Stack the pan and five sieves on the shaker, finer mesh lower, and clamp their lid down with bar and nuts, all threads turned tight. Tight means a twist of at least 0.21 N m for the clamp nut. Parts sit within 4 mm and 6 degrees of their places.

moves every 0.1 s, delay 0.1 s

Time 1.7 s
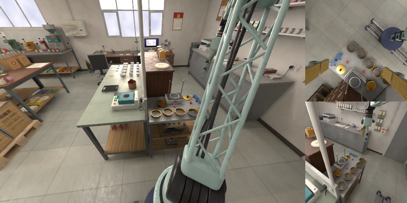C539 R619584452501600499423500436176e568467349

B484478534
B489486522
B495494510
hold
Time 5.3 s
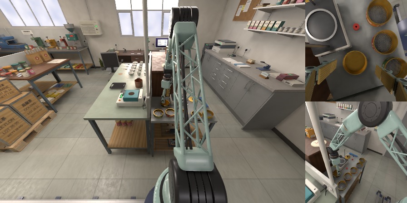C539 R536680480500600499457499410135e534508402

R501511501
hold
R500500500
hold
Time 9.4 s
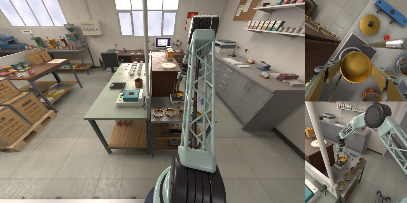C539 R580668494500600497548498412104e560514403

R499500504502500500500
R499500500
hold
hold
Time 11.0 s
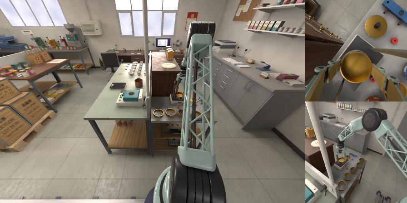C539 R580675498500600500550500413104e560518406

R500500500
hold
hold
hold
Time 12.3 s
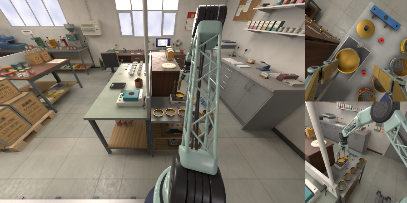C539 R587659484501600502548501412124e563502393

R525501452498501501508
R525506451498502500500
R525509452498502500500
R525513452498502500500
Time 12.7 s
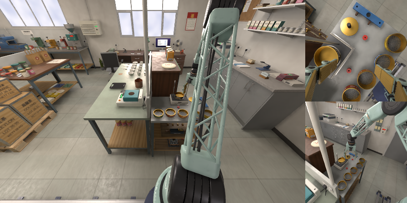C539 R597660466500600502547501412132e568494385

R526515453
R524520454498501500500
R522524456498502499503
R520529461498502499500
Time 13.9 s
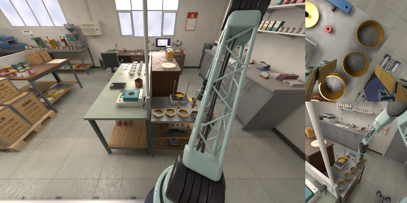C539 R614683433500600500543500409135e586497379

R500520501
R500522501
R499516500
R500509500
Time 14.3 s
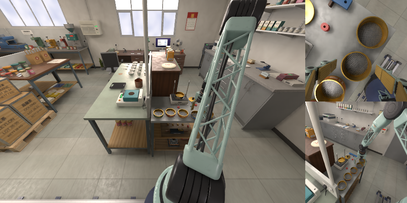C539 R614691433500600500542500409136e588501383

R500503500
hold
R500500500500500500460
R500501500500500500460
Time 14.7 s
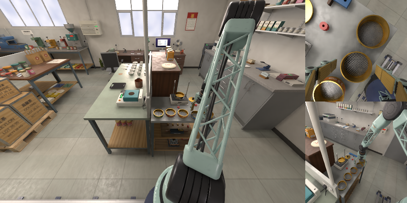C539 R614692433500600500543500409135e589503384

R500500500500500500460
R500499500500500500470
hold
hold
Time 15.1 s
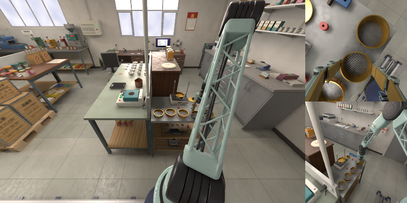C539 R614692433500600500543500409106e589503384

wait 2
R499489501
R498477504
R495467508
R492464514
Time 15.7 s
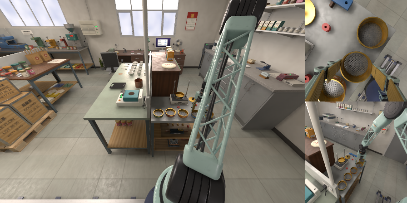C539 R613685434500600501542500409106e586497381

R488465523
R485468530
R482473536
R479477540
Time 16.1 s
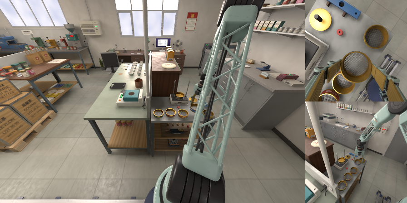C539 R608672443501600500542500409106e579493379

R478483543
R477487545
R476489546
R476492546
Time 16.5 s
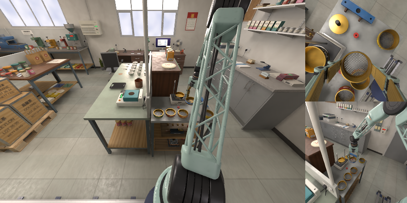C539 R597663464501600498542498409106e569496387

R476495546
R476496547
R476498545
R478499542
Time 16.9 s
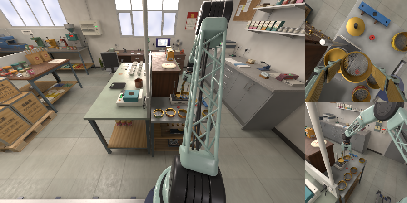C539 R588661482501600498542498409106e564503394

R483500533
R489500523
R495500511
hold
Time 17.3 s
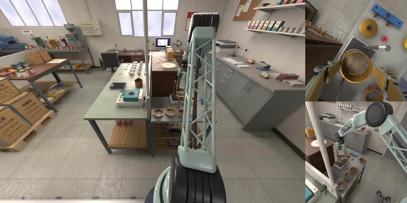C539 R580660498501600499543499410106e559512402

hold
hold
R500507501
R500513501
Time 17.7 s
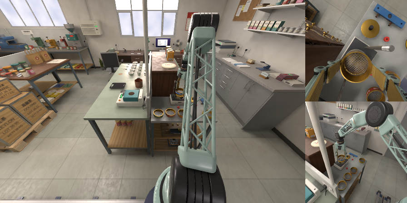C539 R580660498500600500543500409106e559511401

R500513500
R500509499
R500506500
R500507500
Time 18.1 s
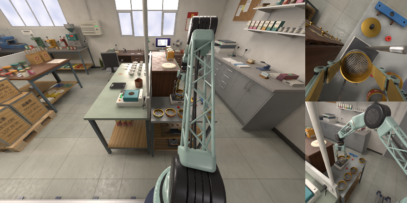C539 R580666498500600500543500409106e559514403

hold
hold
hold
R500500501500500500518
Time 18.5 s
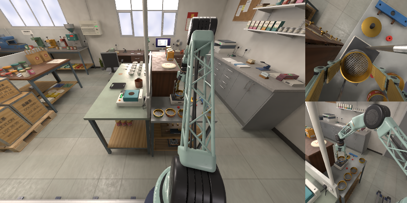C539 R580667498500600500543500409106e559514403

hold
R500500500
hold
hold
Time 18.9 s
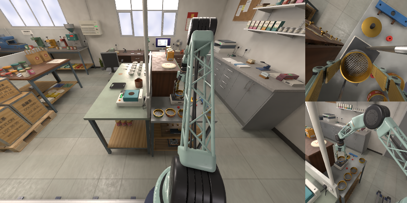C539 R580667498500600500543500409116e559514404

hold
R500498500
R500489499
R500478498
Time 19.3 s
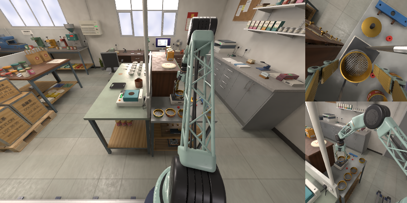C539 R580667498500600500543500409124e559514403

R500465492
R500459485
R500461473
R500471463
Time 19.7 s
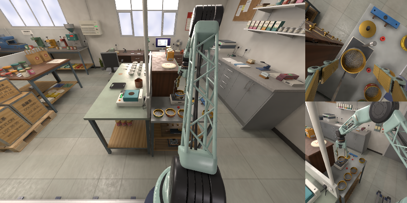C539 R580649491501600501543501409124e558500393

R498485455
R494497451498500501503
R484507453
R475513458498500500506
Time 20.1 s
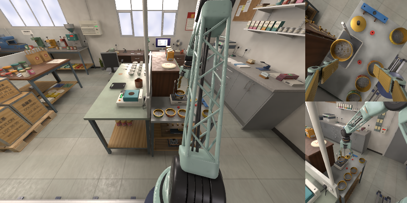C539 R576646471500600502543502410125e556487380

R467517464
R462519469498500500503
R459520474
R457521477
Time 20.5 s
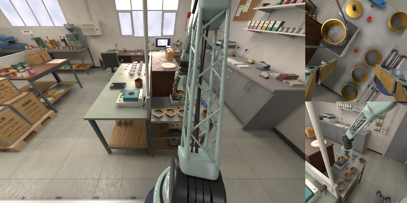C539 R561654457501600502542501409133e547482377

R457522480498500501500
R457522483
R456522484
R456522484
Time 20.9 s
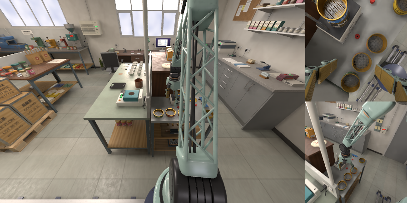C539 R541664449501600501542500409133e537483380

R456523484
R458525484499500501503
R460527485
R464527487
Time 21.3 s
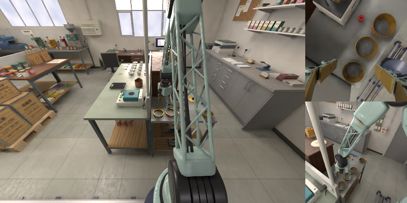C539 R522675442502600500542499409136e524488384

R475523490500500502500
R486518495
R495509498
hold
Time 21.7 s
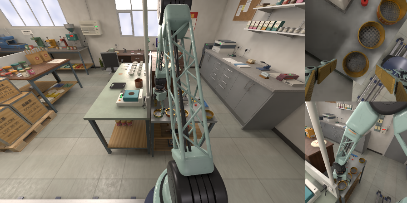C539 R515683439501600500542500409136e519492388

hold
hold
R500511500
R500521501
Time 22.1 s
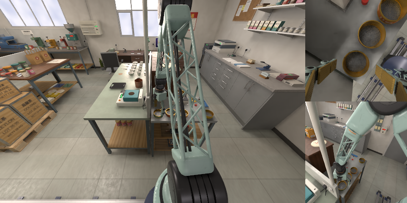C539 R515683439500600500542500409136e520492388

R500523501
R500516500
R500508500
R500503500
